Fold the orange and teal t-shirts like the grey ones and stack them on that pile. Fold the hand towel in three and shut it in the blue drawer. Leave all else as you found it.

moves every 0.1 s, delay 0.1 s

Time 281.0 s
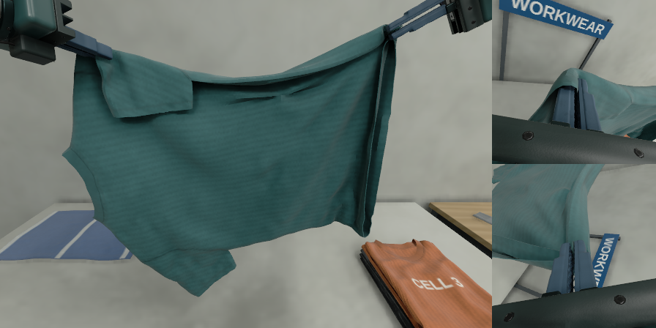C522 R561482357419550531450414510004e581500286 L435491354538527588592480466003e376529270 E500522

R503501485500501500500 L500500487498500500500
R502501485 L500500487498501499500
R500501484500501500500 L499501486498501499500
R500502479500501500500 L498502481497500499500
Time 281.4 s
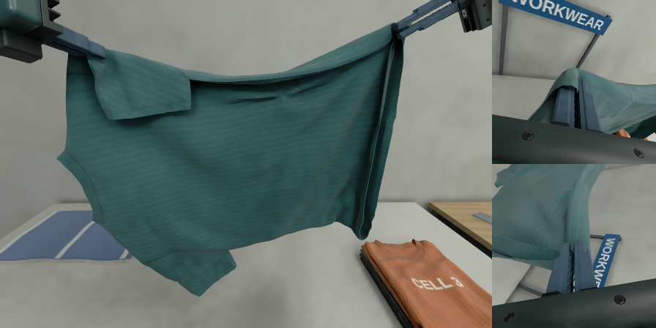C522 R561482351419550532450414510004e595508284 L435491349539529587591478466003e375529268 E500522

R503503471500502500500 L499501474496500499500
R504503466 L500500469495501499500
R503503466501501500500 L499501469495501499500
R502503467500502500500 L498502470495501499500
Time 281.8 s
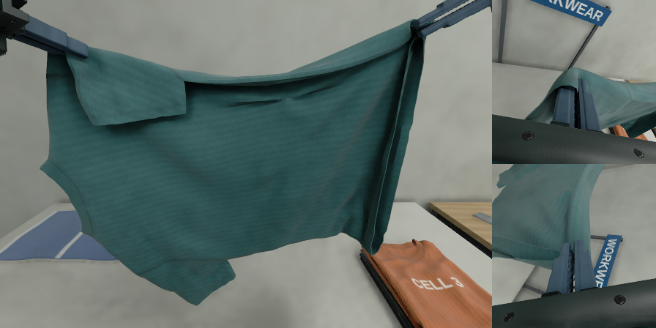C522 R562483339420550534451414512004e607516278 L435491337540533585591475467003e373530264 E500522

R502503468500502500500 L499502471494501499500
R503503467500501500500 L499501470494501499500
R503504468500501500500e517508479 L499501470495501499500e496497488
R502503468500502500500 L499501470495501499500e495497486
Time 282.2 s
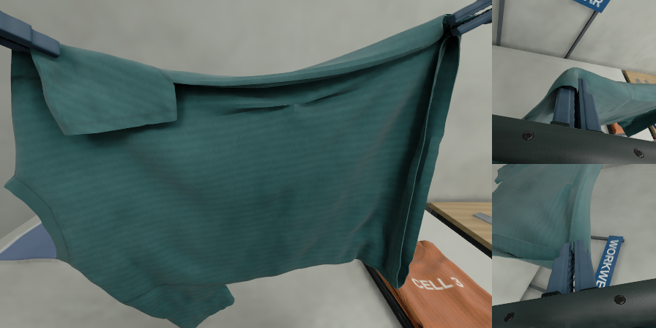C522 R563485325421550537451414513004e616522270 L434492324542539582590470468003e371529260 E500522

R502503467500502500500 L499502470495501499500e497497489
R503503467500502500500 L499501470495501499500
R503503468 L499502470495501499500
R502502468500502499500 L499501470495501499500
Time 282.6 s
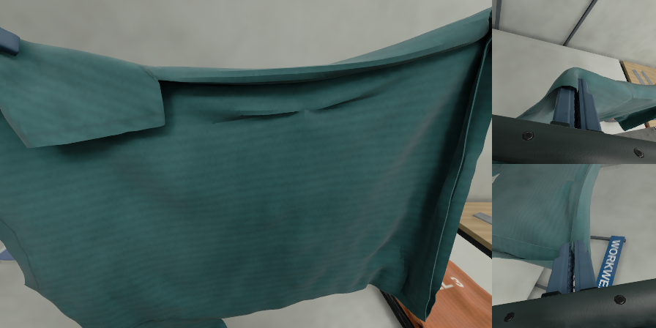C522 R564486311423549539452413514004e623525260 L434493311544544578589467468003e369529255 E500522

R502503470 L499501472495501500500
R501502481500501500500 L499501482
R501501494
L500500501499500500500
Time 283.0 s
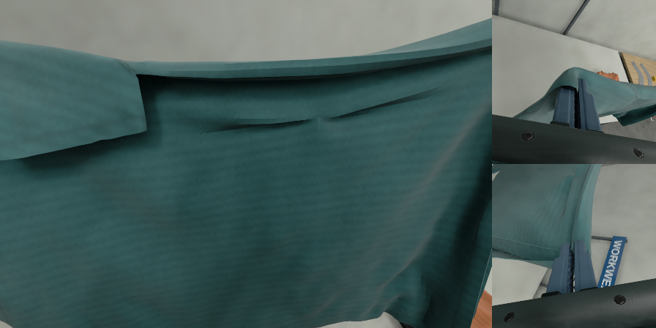C522 R564487301424550541452414515004e626528255 L434493302545548575589465469003e368528252 E500522

hold
hold
hold
hold
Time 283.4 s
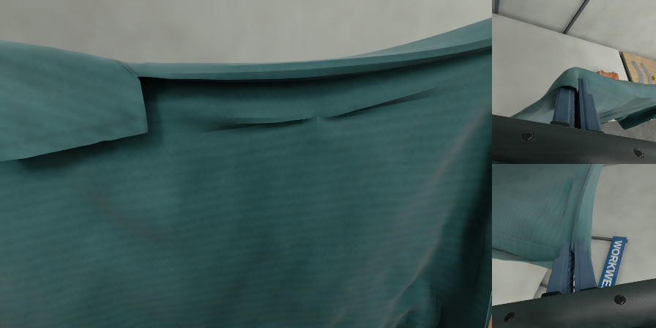C522 R564487301423550541452414515004e626528254 L434493302545548575588465469003e368528252 E500522

hold
hold
L500500500
hold
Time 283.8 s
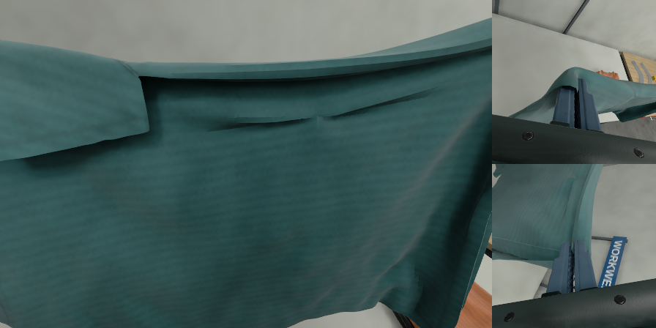C522 R565487301423550541452414515004e626528254 L434493302545548575588465469003e368528252 E500522

E500505
E500525
E500553
E500573
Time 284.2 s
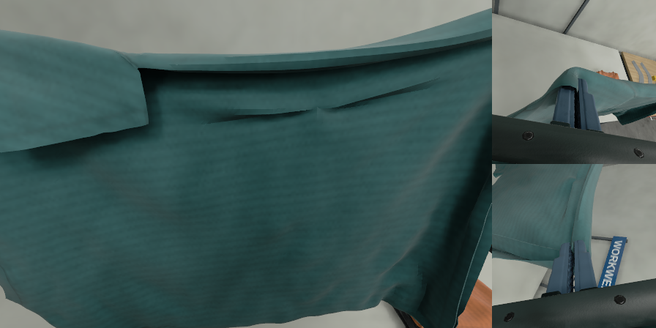C525 R564486302423550541452414515004e626527255 L434492302545548575588465469003e368527252 E500525

E500573
E500550
hold
hold
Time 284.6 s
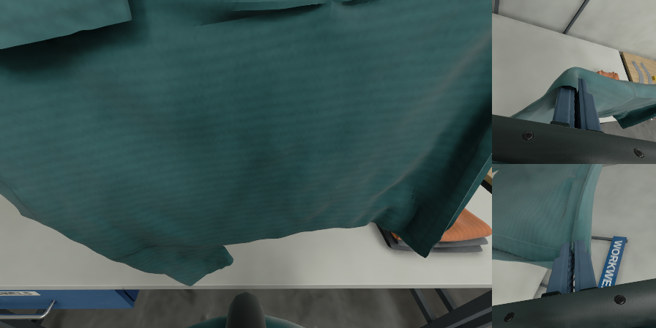C541 R564479304423550541452414515004e626520257 L434485304545548575589465470003e368520254 E500541

hold
hold
hold
hold
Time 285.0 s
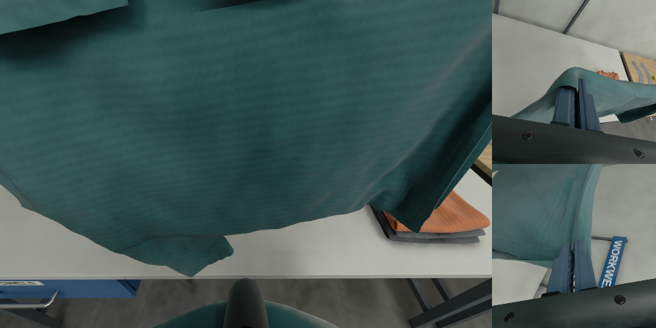C542 R564479304423550541452414515004e626520257 L434485304545548575589465470003e368520255 E500542

hold
hold
hold
hold
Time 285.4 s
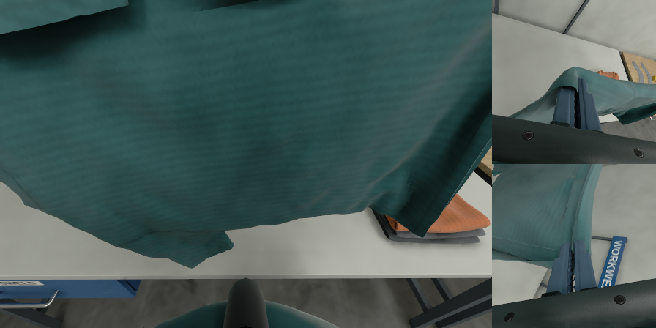C542 R564479304423550541452414515004e626520257 L434485304545548575589465470003e368520255 E500542

hold
hold
hold
hold
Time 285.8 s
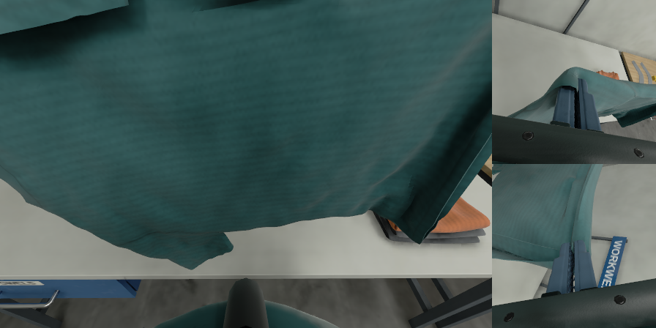C542 R564479304423550541452414515004e626520257 L434485304545548575589465470003e368520255 E500542

hold
hold
hold
hold
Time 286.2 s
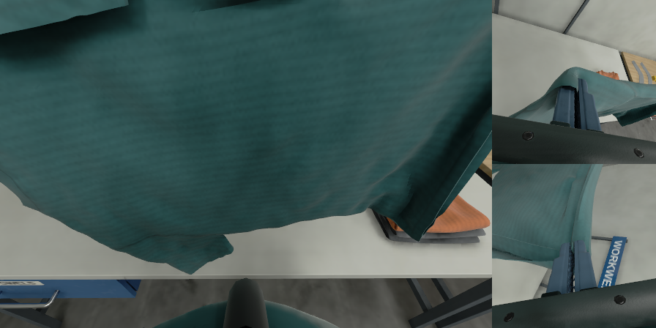C542 R564479304423550541452414515004e626520257 L434485304545548575589465470003e368520255 E500542

hold
hold
hold
hold
hold
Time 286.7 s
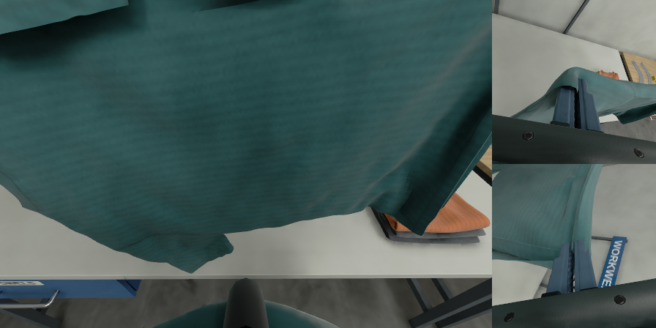C542 R564479304423550541452414515004e626520257 L434485304545548575589465470003e368520255 E500542

R500502493 L501502491
R501504487500499500500 L501504483500499500500
R501504483 L500504478
R501504484500499500500 L501504478500498499500
